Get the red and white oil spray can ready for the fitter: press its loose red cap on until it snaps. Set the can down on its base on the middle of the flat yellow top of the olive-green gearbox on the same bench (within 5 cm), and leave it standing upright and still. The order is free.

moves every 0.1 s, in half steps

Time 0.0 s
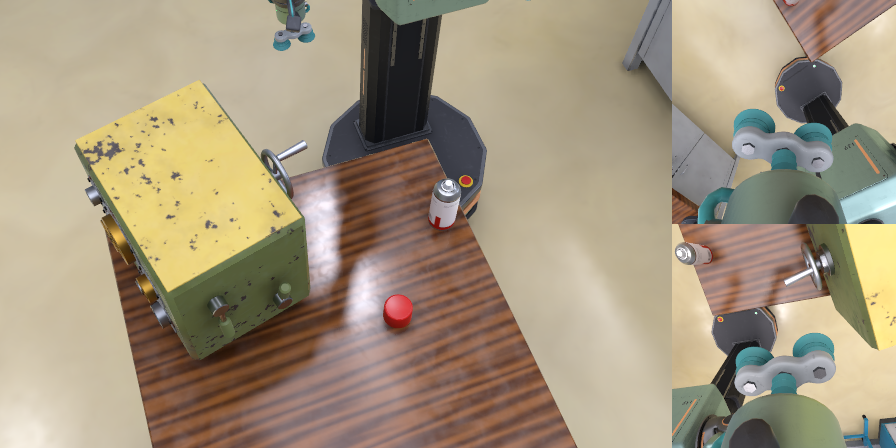C560 R477779511503600496408501462040e505751577 L582781541497600499415498553040e604749621

hold
R499502498501498502500
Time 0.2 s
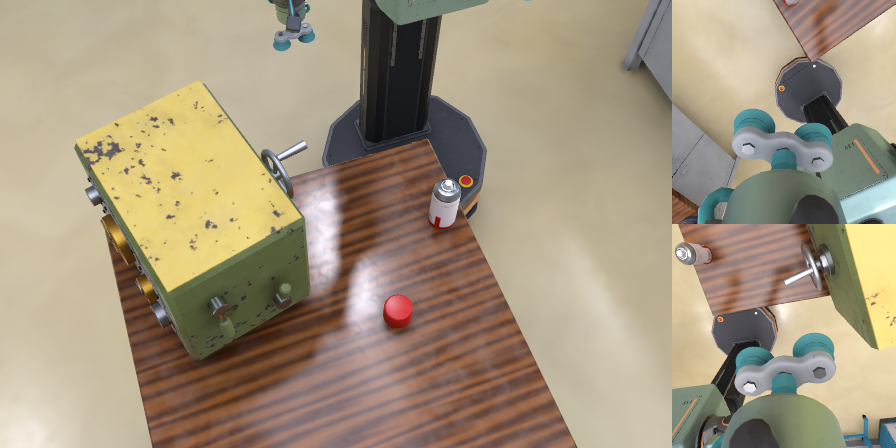C560 R477779511503600496408501461040e505751578 L582781541497600499415498553040e604749621

R496512493503494505500
R491532480508488514500e500506485
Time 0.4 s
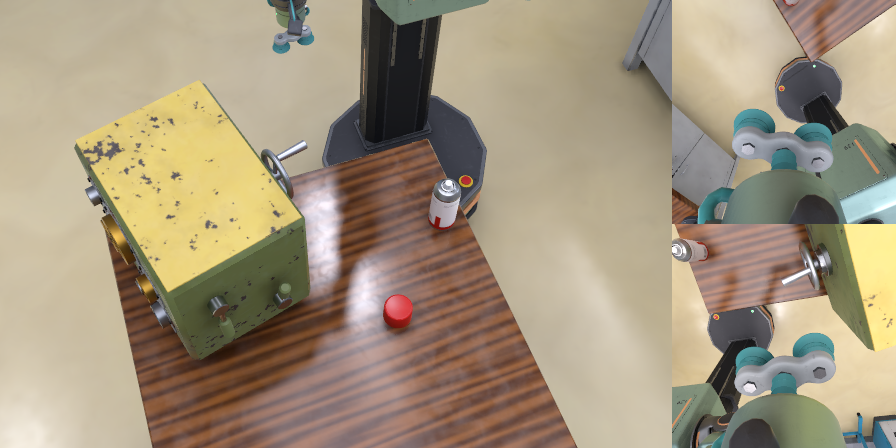C560 R477781510500600498409499459040e506751577 L582780541497600499415498553040e604749621

R486554462510480524500e499510480
R487572441510470530500e499516471
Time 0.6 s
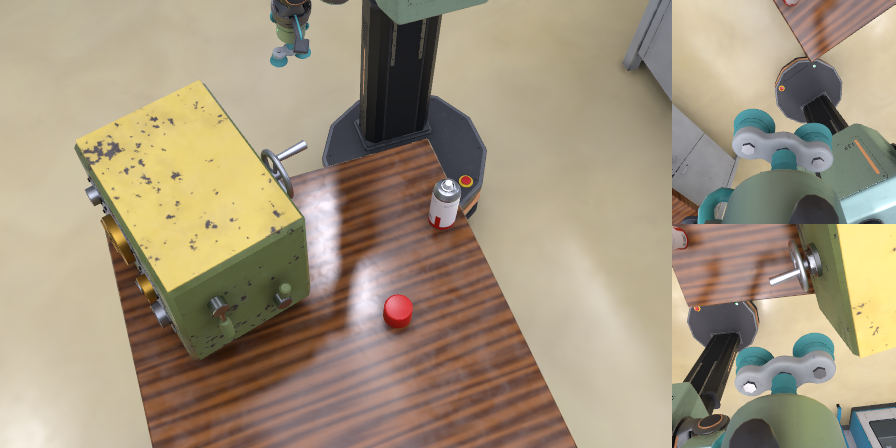C560 R475788506491600502413493451040e506752575 L582781541497600499415498553040e604749621

R491590420507460535500e501522463
R505604400501452535500e501526458
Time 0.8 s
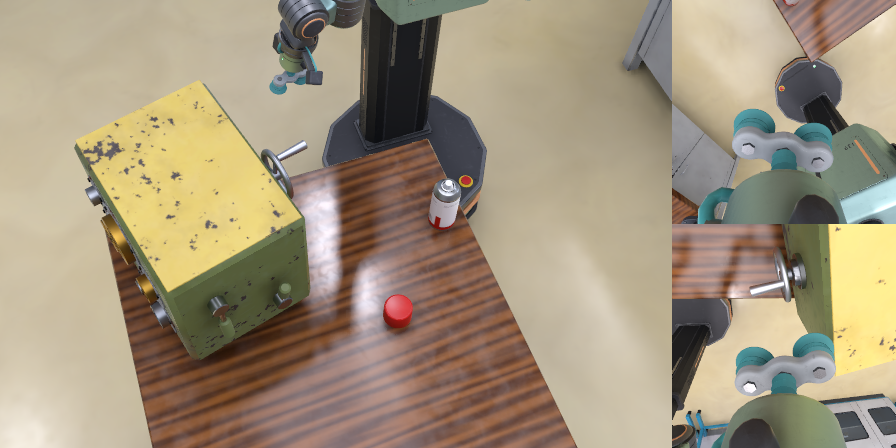C560 R474797496478597502423484438040e506754570 L582781541497600499415498553040e604749621

R527618383492444531500e500528459
R557628371481438524500e497530457
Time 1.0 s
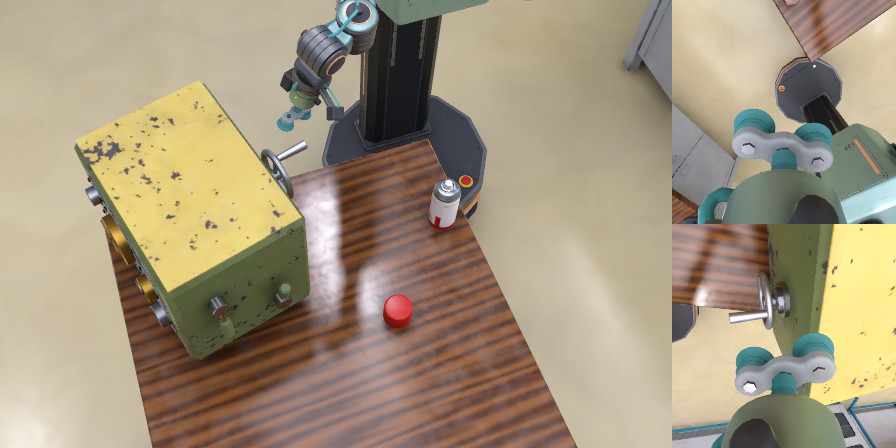C560 R478810483468595494440475425040e507758565 L582781541497600499415498553040e604749621

R588630371472438511500e496532460
R618628382467440498500e497532464
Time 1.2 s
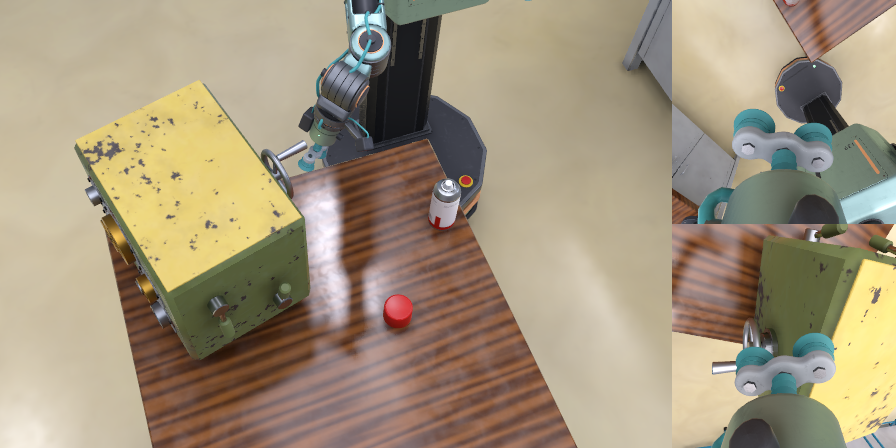C560 R488824470468592478458466416040e507762560 L582781541497600499415498553040e604749621

R639620401463444487500e495530466
R648600424465452478500e492526471
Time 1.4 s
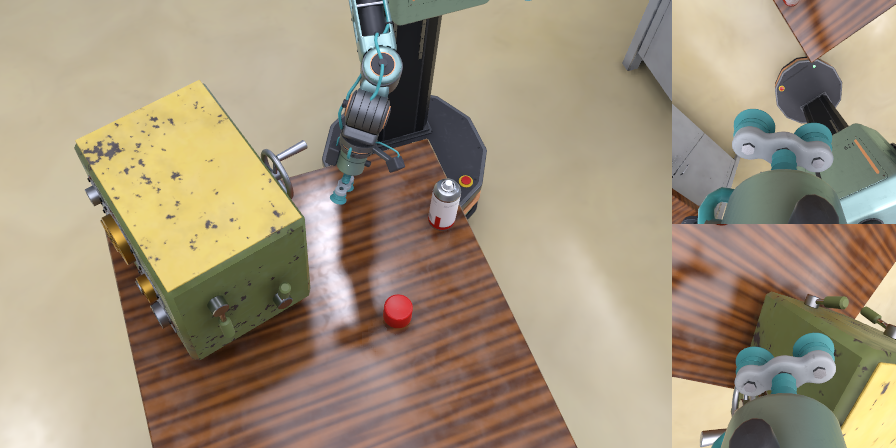C560 R503836460478590462472457414040e507765556 L582781541497600499415498553040e604749621

R642578448468462473500e491522475
R620558468474470472500e493518481
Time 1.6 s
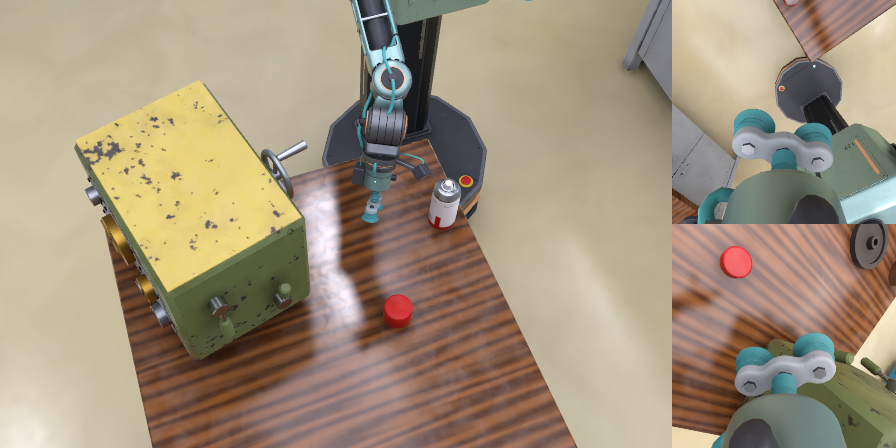C560 R517844455492587452479451415040e507768553 L582781541497600499415498553040e604749621

R589538485481480476500
R554520494490488484500
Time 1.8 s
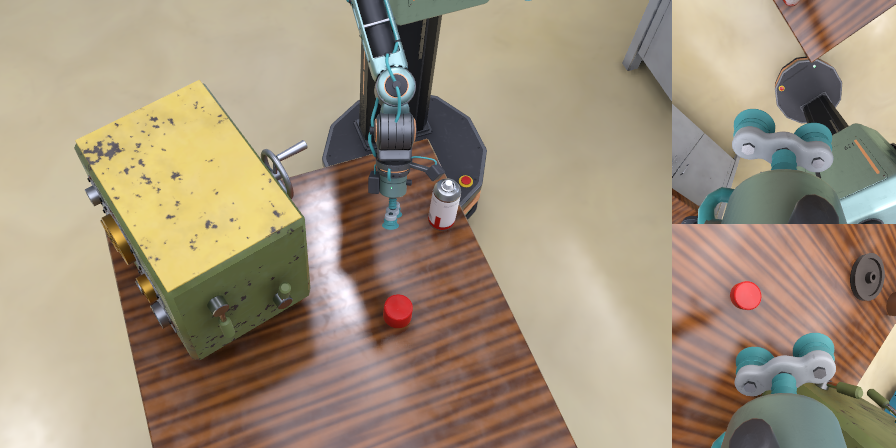C560 R525847454501585447480448417040e507770552 L582781541497600499415498553040e604749621

R522508498
hold
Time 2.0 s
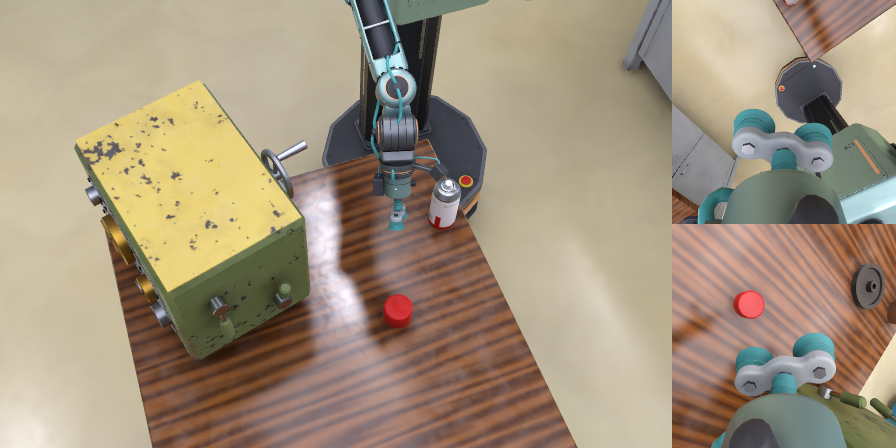C560 R526847454503584446480448417040e506770551 L582781541497600499415498553040e604749621

hold
R500518500498500499500
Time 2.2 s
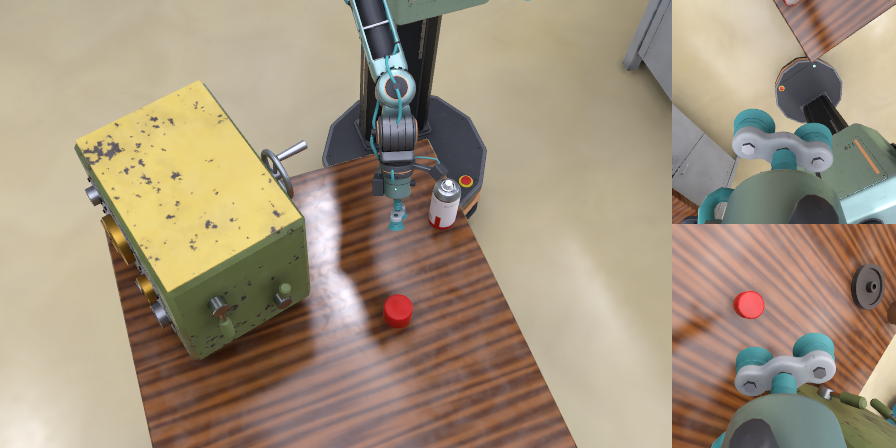C560 R526848454504584446480447417040e506770551 L582781541497600499415498553040e604749621

R502542499494500500500
R500574500492500500500
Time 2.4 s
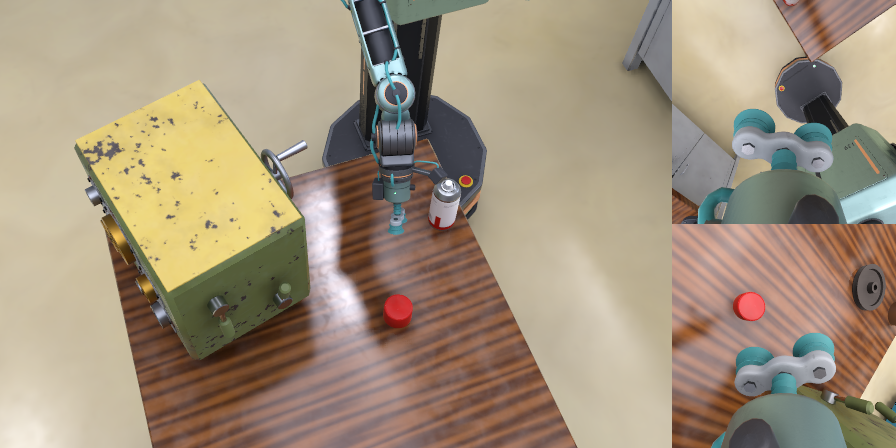C560 R527853454504583444480445419040e506772550 L582781541497600499415498553040e604749621

R500596500489500499500
R499610502487500499500
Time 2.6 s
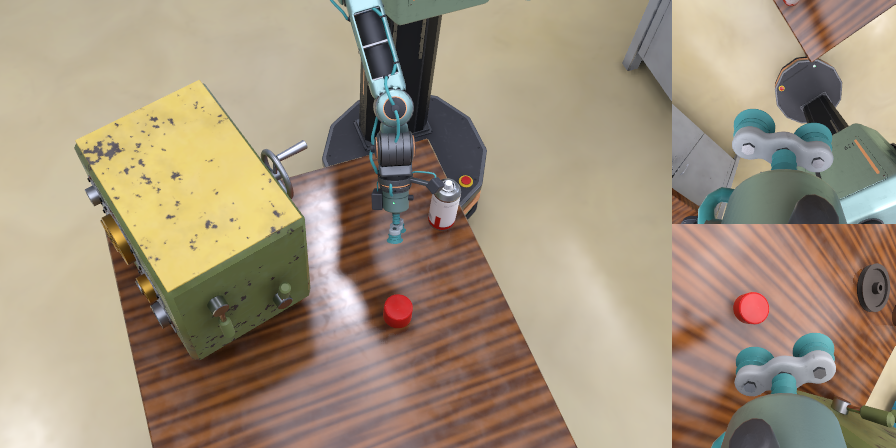C560 R527864454504580441480442421040e506775547 L582781541497600499415498553040e604749621

R501610502487500499500
R501610502487500499500
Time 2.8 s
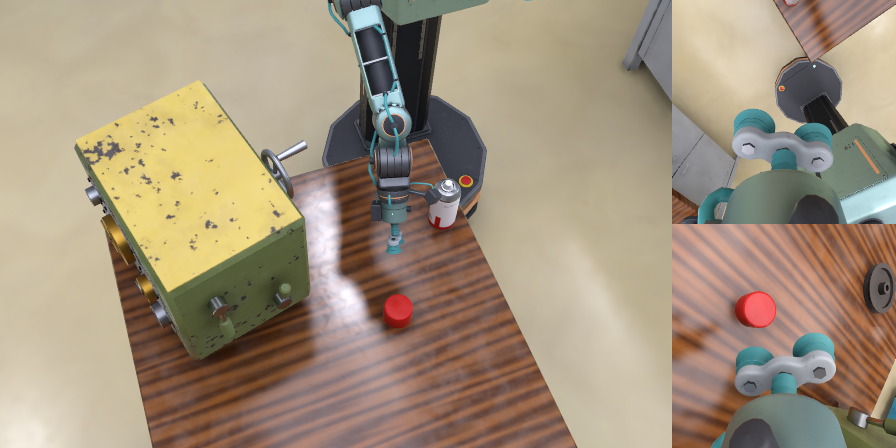C560 R527876454504578437479439423040e507781543 L582781541497600499415498553040e604749621

R501606502485500500500e515564463
R499592502487500499500e512560468
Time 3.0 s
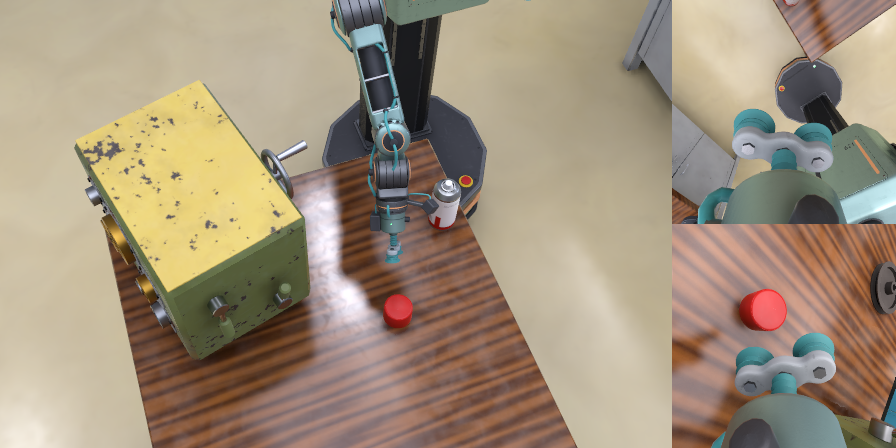C560 R527887454504574433480435426040e508788539 L582781541497600499415498553040e604749621

R499574502489500499500e510552475
R498552501491500498500e508538483
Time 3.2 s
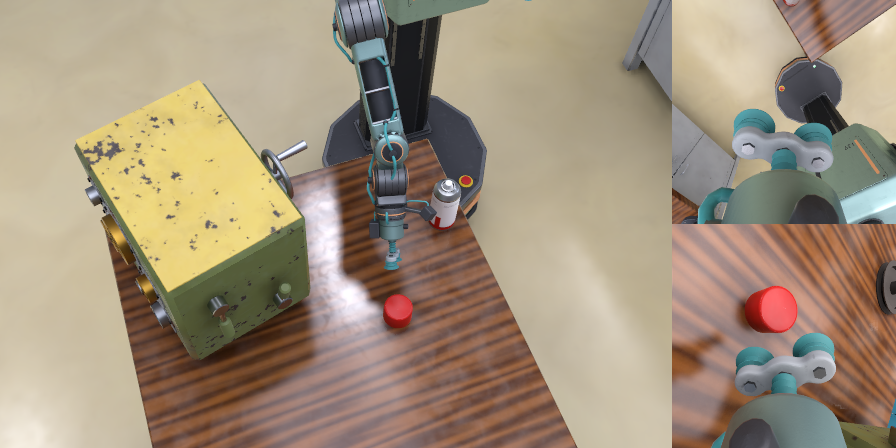C560 R527894454505572431479433429040e509793536 L582781541497600499415498553040e604749621

R500532500494500500500e505526488
R501516502e500514494
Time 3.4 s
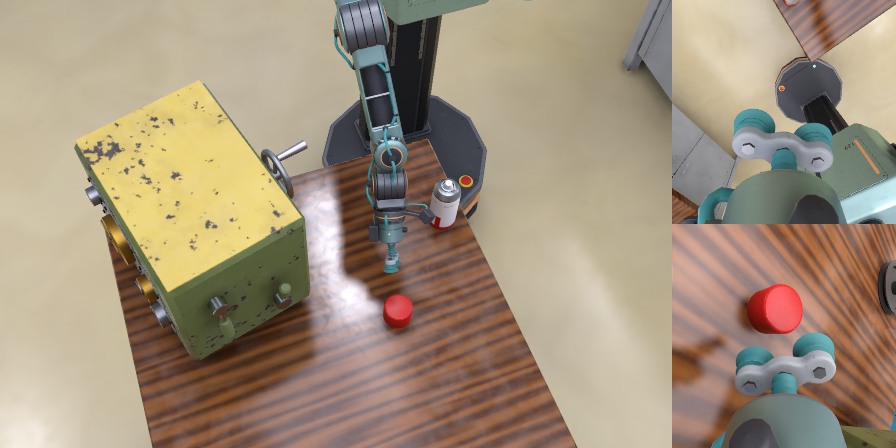C560 R527897454505571430479432430040e510796535 L582781541497600499415498553040e604749621

Re499504498
hold
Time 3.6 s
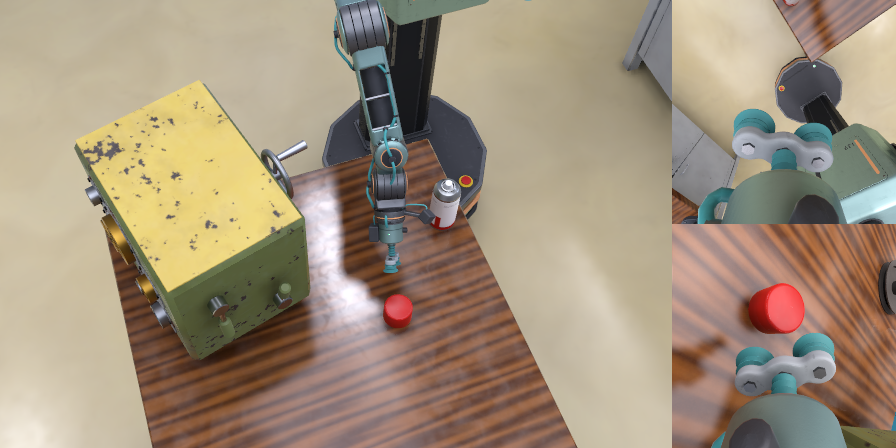C560 R526897454505571429479432430040e510797535 L582781541497600499415498553040e604749621

hold
R499504498494500500500
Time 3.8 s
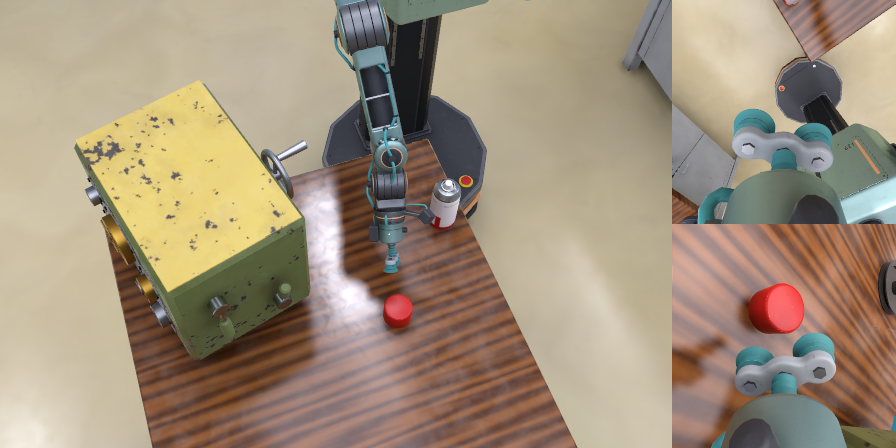C560 R526897454505571430479432430040e510797535 L582781541497600499415498553040e604749621

R501510496485500500500
R501516496477500498500
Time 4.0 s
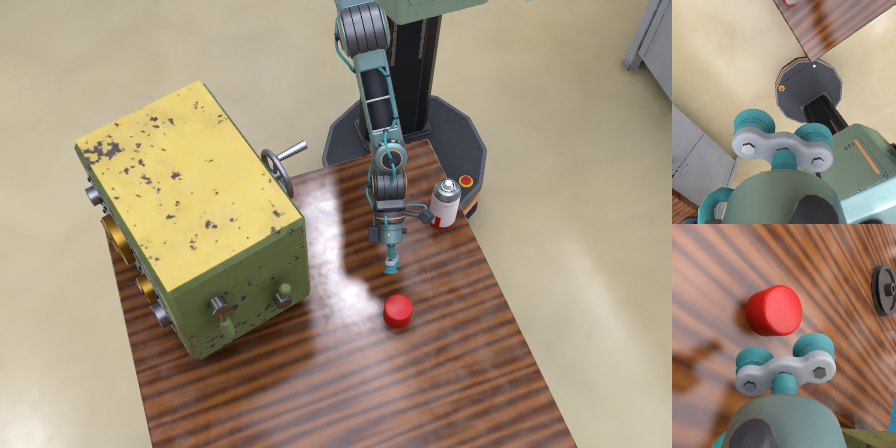C560 R527899454505566425479427435040e510798534 L582781541497600499415498553040e604749621

R501520496470500497500
R501522496468500498500
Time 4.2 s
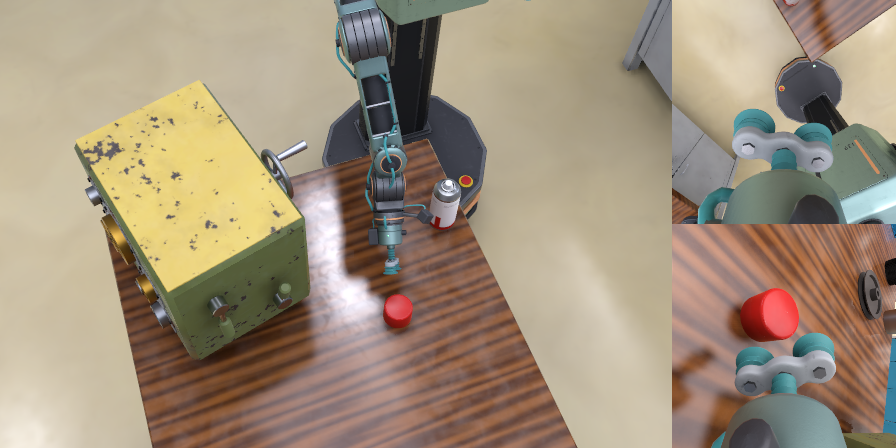C560 R527901453506557418478421443040e510802533 L582781541497600499415498553040e604749621

R501522496468500498500
R501520496468500498500
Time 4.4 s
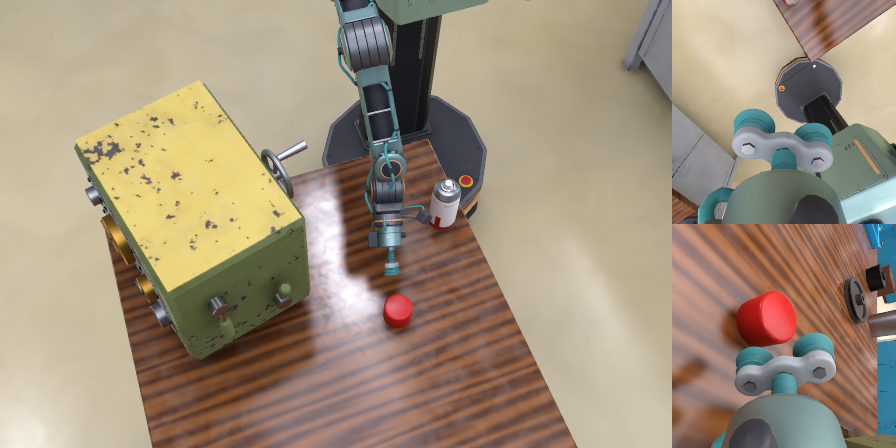C560 R527903452506548412477415452040e511806532 L582781541497600499415498553040e604749621

R501518498468498498500
R501516498471498499500
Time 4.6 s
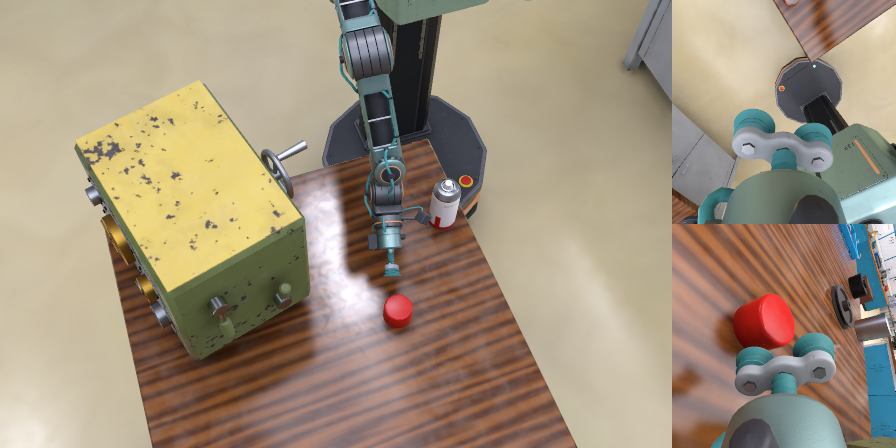C560 R527905452507538408477410462040e512811530 L582781541497600499415498553040e604749621

R501516496475500498500
R501514496477500498500
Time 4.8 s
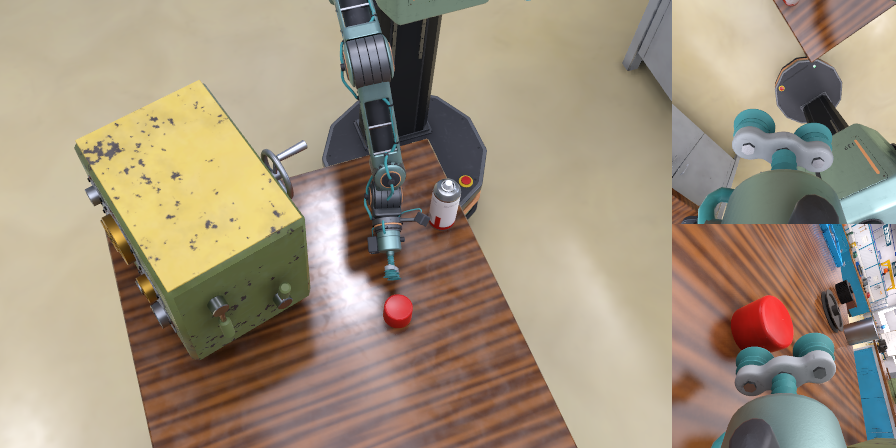C560 R527907452507529405476408470040e513816530 L582781541497600499415498553040e604749621

R501514496477500498500
R501512496477500498500
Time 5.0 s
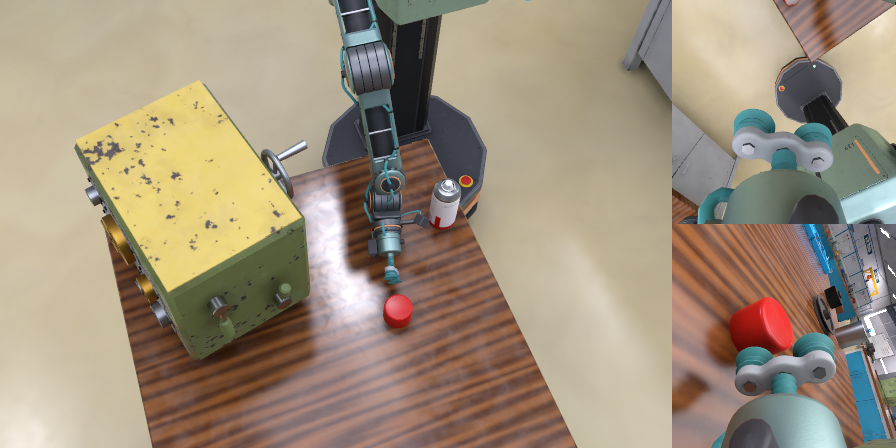C560 R527908451507521403476406477040e513821529 L582781541497600499415498553040e604749621

R501510496479500499500
R500508494481500499500
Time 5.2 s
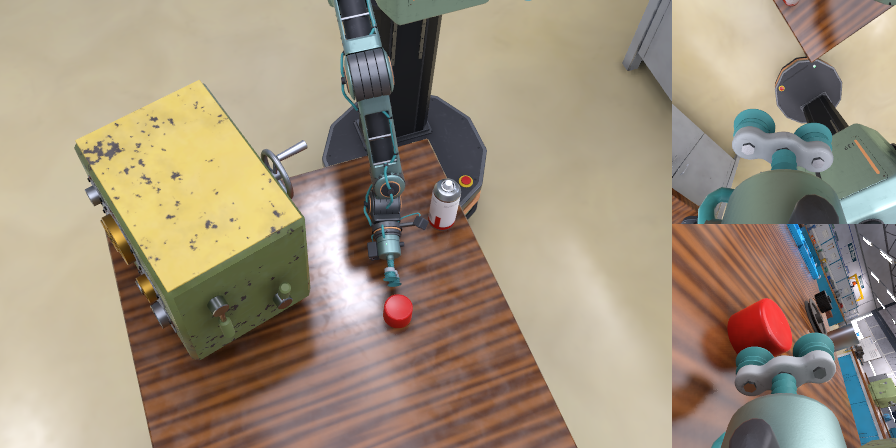C560 R527909450507514401475404484040e513825528 L582781541497600499415498553040e604749621

R502508493483500498500
R500508494485500500500
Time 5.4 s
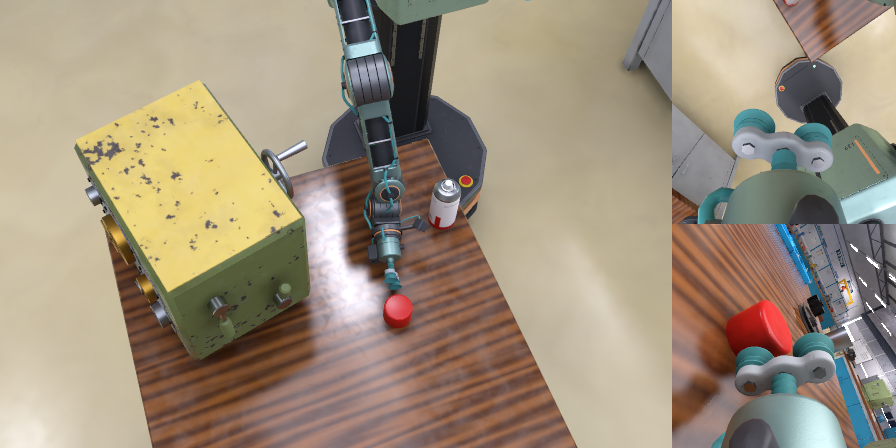C560 R527910450507508401475404490040e513829528 L582781541497600499415498553040e604749621

R500506494487500499500
R501506489489500499500
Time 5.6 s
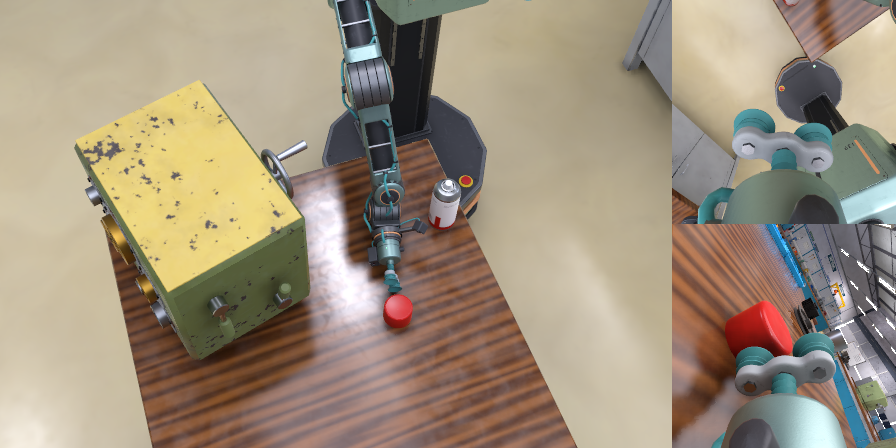C560 R527911449507504400474404494040e513832528 L582781541497600499415498553040e604749621

R502506485
R502506483496500501500
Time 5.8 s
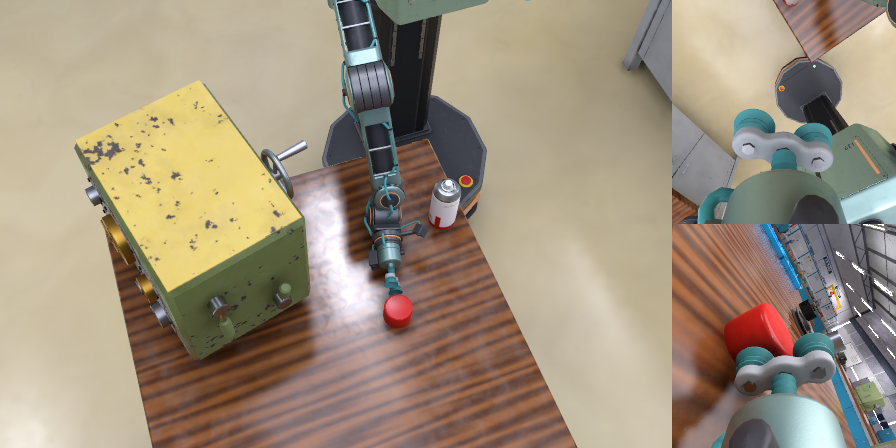C560 R528911447507502400474403496040e514835528 L582781541497600499415498553040e604749621

R502504483498500501500e511514503
R500502485
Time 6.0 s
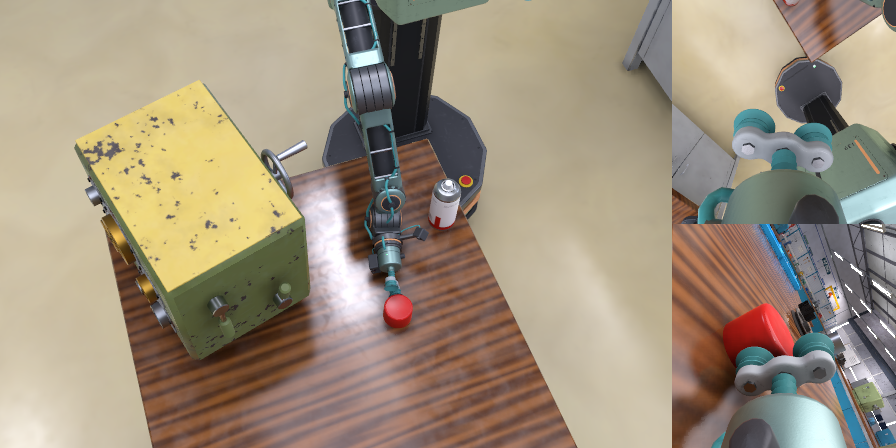C560 R528912445507502400475403497040e515837529 L582781541497600499415498553040e604749621

R501498489
hold
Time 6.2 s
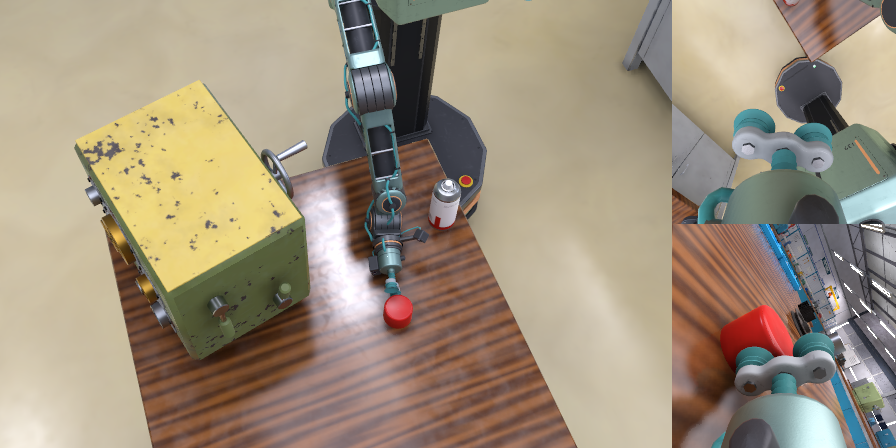C560 R528912444507501400474403497040e515837529 L582781541497600499415498553040e604749621

hold
R500500500500500500460
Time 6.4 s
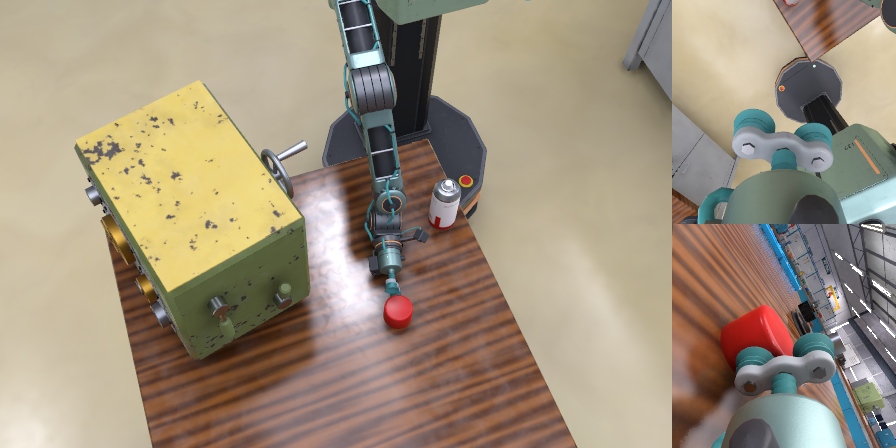C560 R528912444507502400474403497040e515837529 L582781541497600499415498553040e604749621

hold
hold
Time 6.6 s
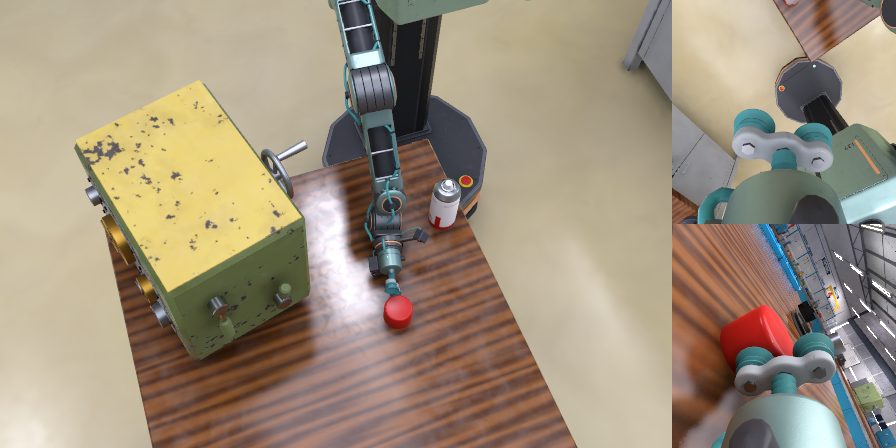C560 R528912444507501400474403497000e515837529 L582781541497600499415498553040e604749621

hold
hold
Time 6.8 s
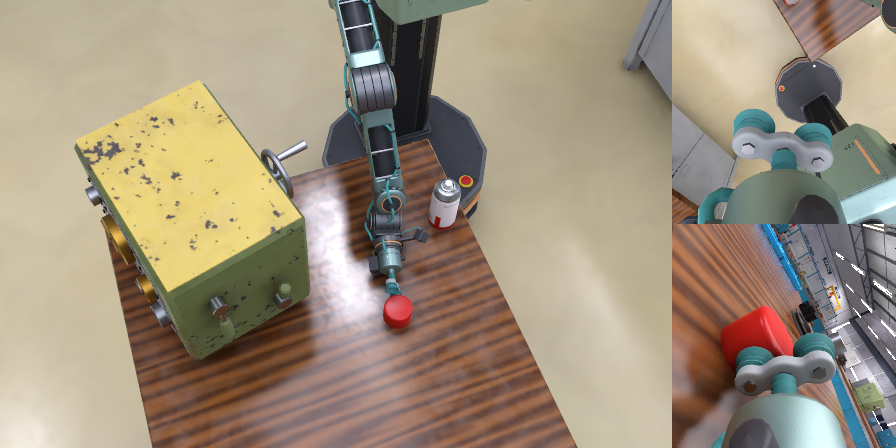C560 R528911444508502400475403496000e515837529 L582781541497600499415498553040e604749621

hold
hold
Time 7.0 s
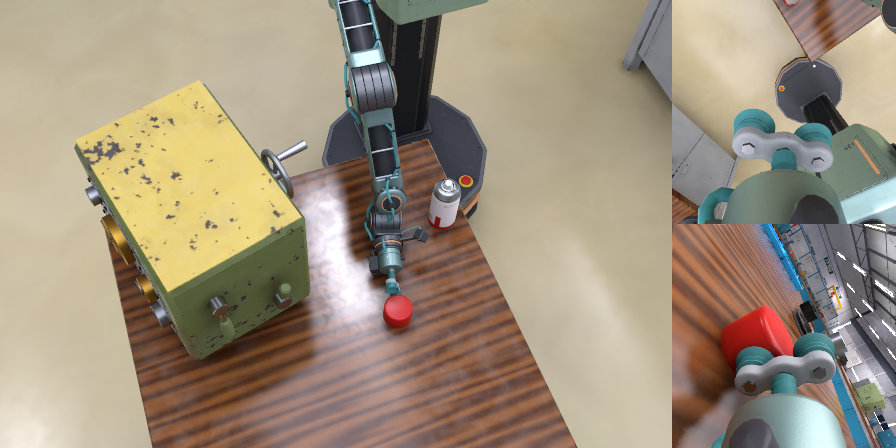C560 R528911444508503400475403495000e515837529 L582781541497600499415498553040e604749621

hold
R501488502
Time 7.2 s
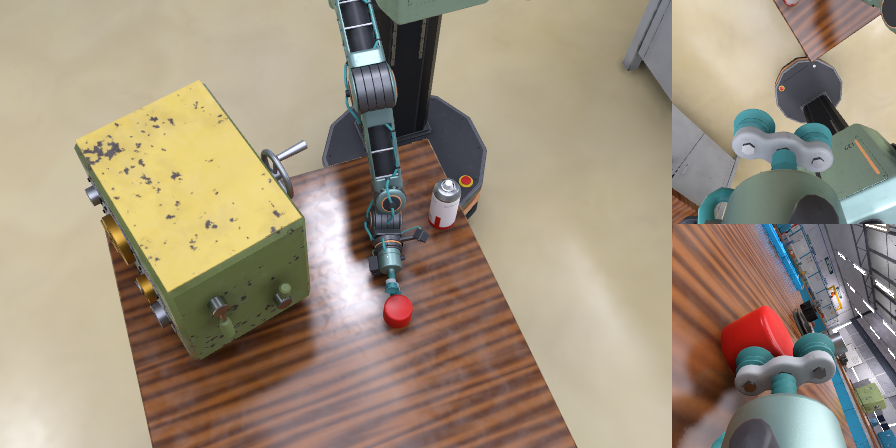C560 R528911444508503400475403495000e515837529 L582781541497600499415498553040e604749621

R501474504
R504452507496500499500
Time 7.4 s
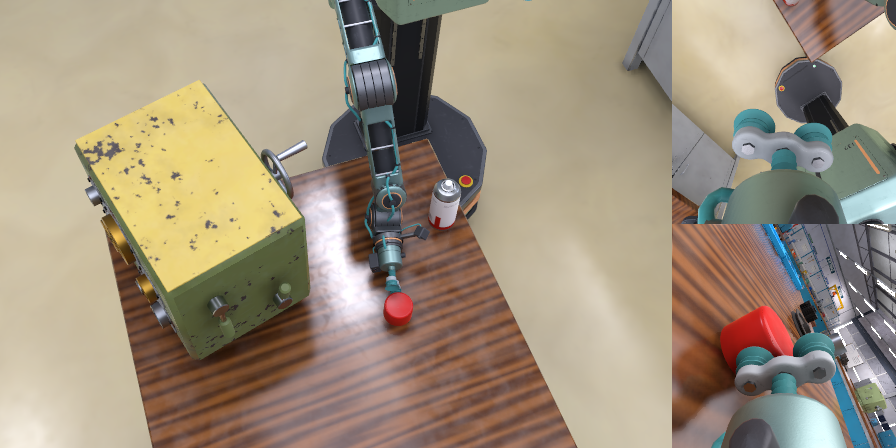C560 R528909445508504400475403494000e515833529 L582781541497600499415498553040e604749621

R506434515
R510420530493498498500
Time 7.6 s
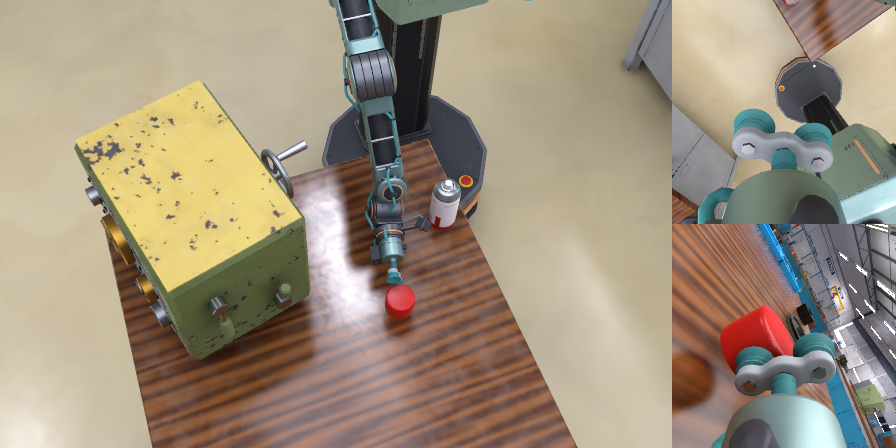C560 R529901447509504400475403494000e515826529 L582781541497600499415498553040e604749621

R516414545493494498500
R522414558494492500500
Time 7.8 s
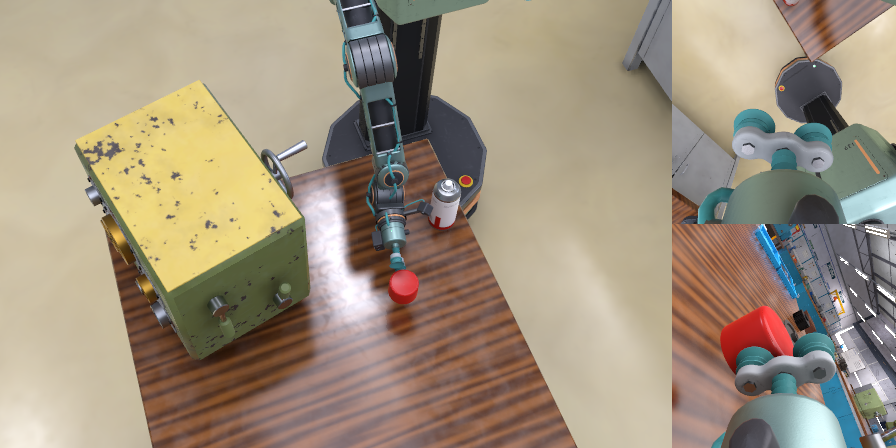C560 R530892452512504401475403494000e514816530 L582781541497600499415498553040e604749621

R526420568494492500500
R531428577493492498500
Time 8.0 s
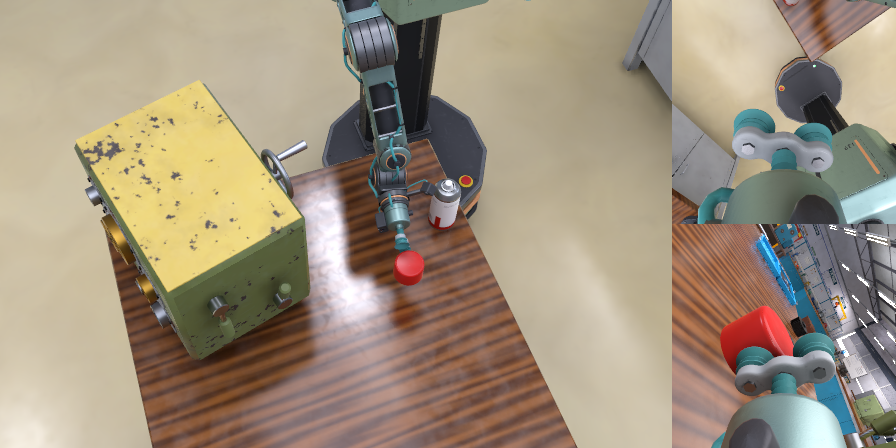C560 R532886458514504401475403493000e514806532 L582781541497600499415498553040e604749621

R532436583493492498500
R531446585493492498500
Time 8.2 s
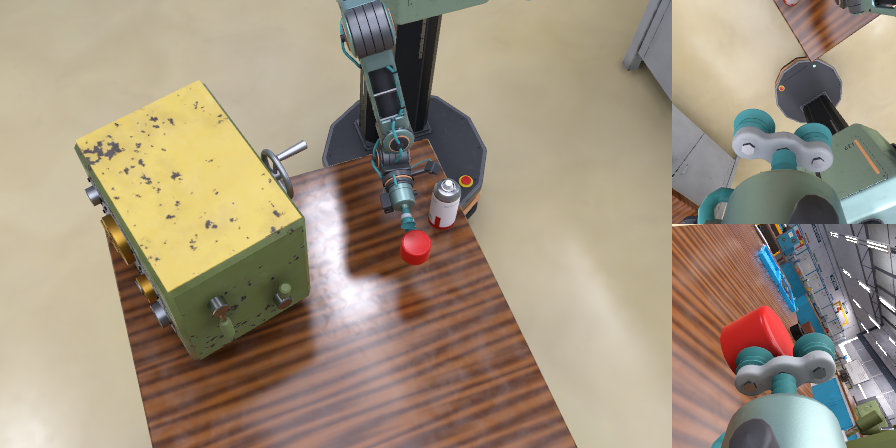C560 R536877469518503402476403492000e513798534 L582781541497600499415498553040e604749621

R532452591493492498500
R535460592493492498500
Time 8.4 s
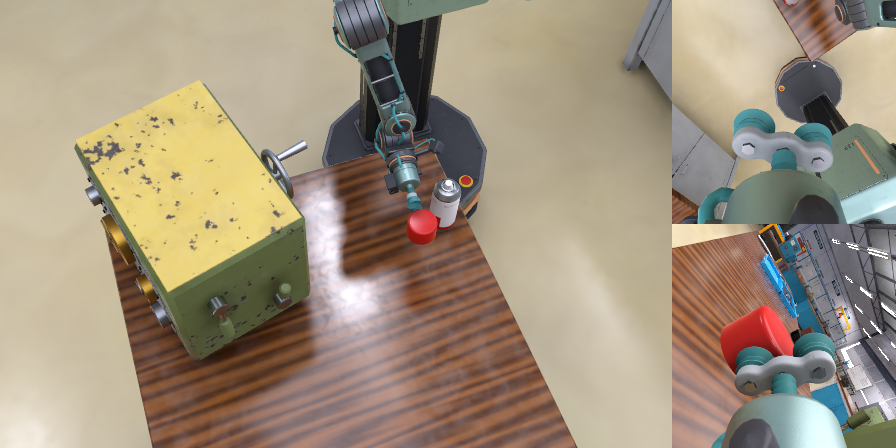C560 R540873479521503402476403492000e509793536 L582781541497600499415498553040e604749621

R537466594493492498500e435504496
R538476596493492498500e433524489
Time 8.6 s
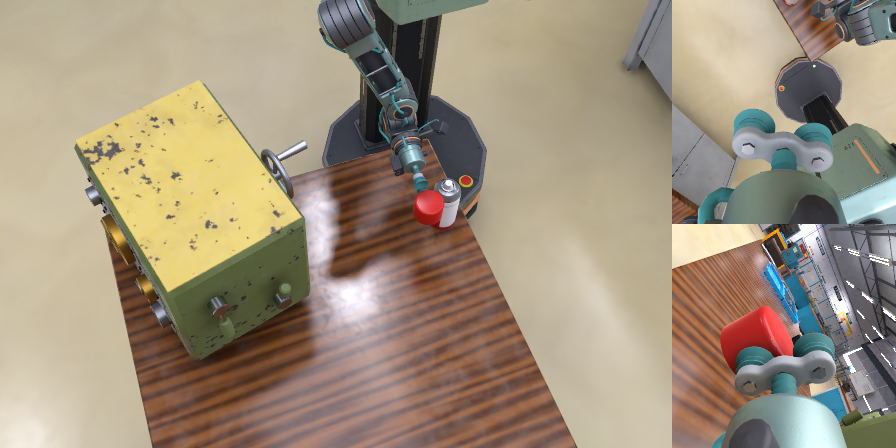C560 R544870489524503403476403491000e502792536 L582781541497600499415498553040e604749621

R538482596493492498500e442538484
R534488588495494497500e463544485
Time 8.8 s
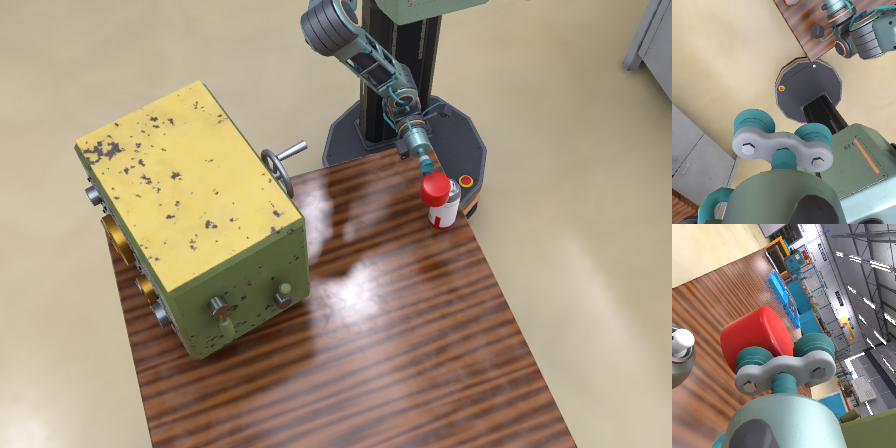C560 R547868499527503404476403491000e494796535 L582780541497600499415498553040e604749621

R531494579493496498500e485544483
R526500566493498498500
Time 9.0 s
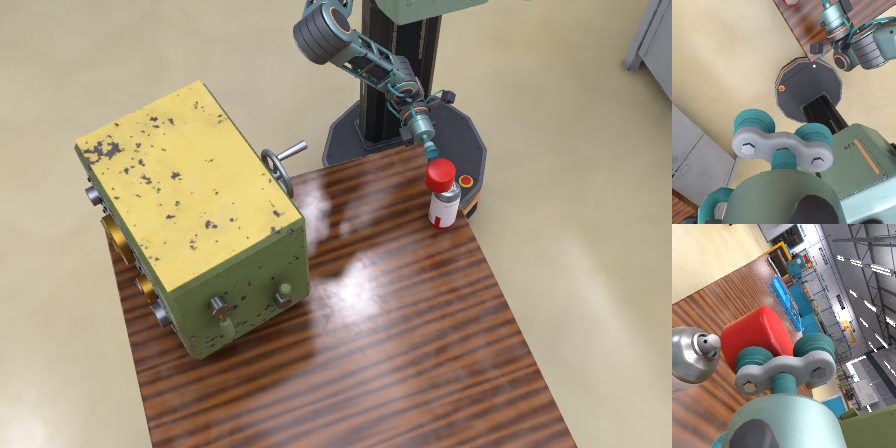C560 R550868507528502404476403491000e490800533 L582781541497600499415498553040e604749621

R520502553
R515504535495500497500
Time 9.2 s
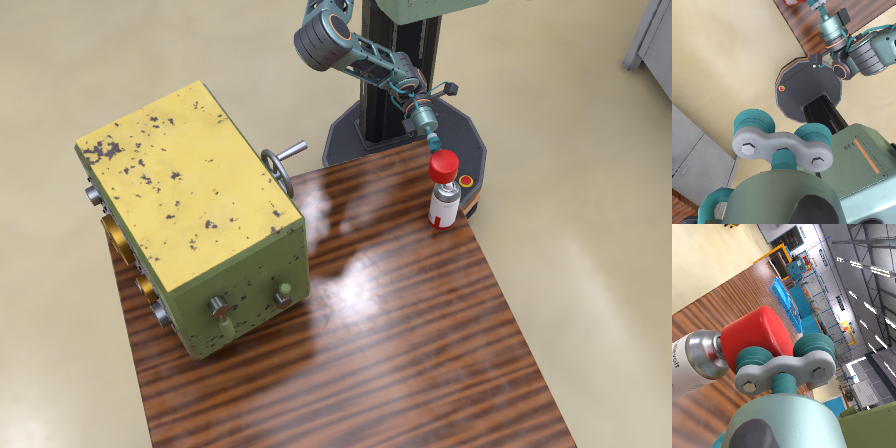C560 R552868512528502404476403491000e490804532 L582781541497600499415498553040e604749621

R510504522
R505502511
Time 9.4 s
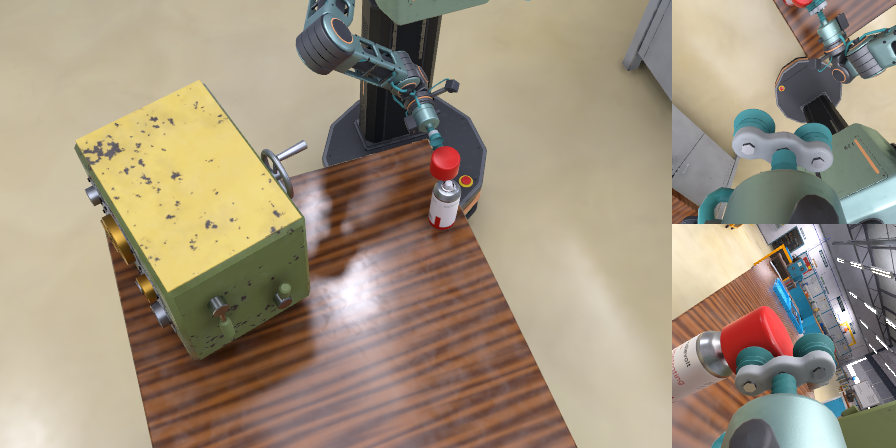C560 R553868514529502404476403490000e491805532 L582781541497600499415498553040e604749621

R501500504493502498500
hold
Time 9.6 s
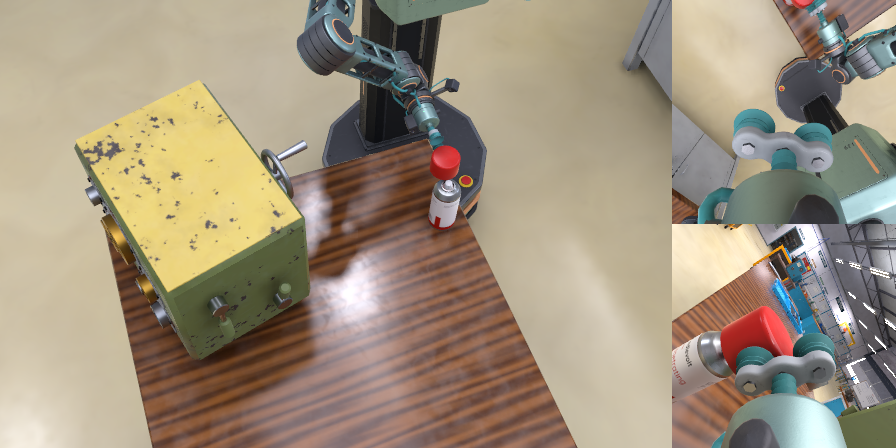C560 R553868514529501404476403491000e492806531 L582781541497600499415498553040e604749621

R502498499493502498500
hold
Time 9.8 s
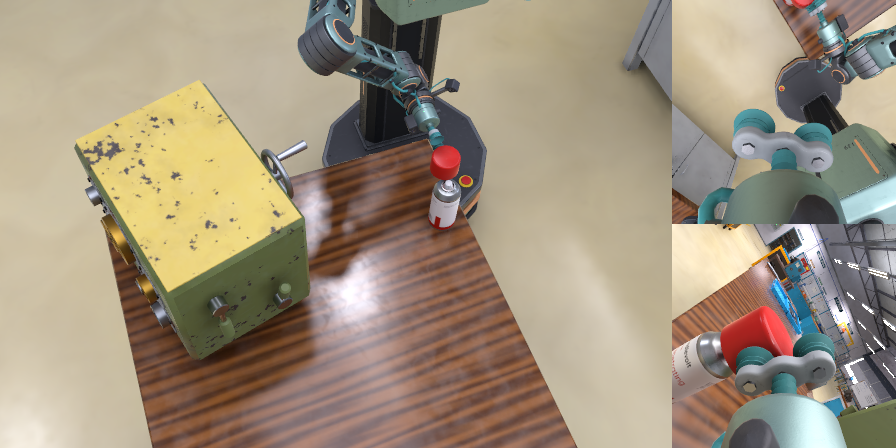C560 R553868514529501404476403492000e492806531 L582781541497600499415498553040e604749621

R500500500
R499500498
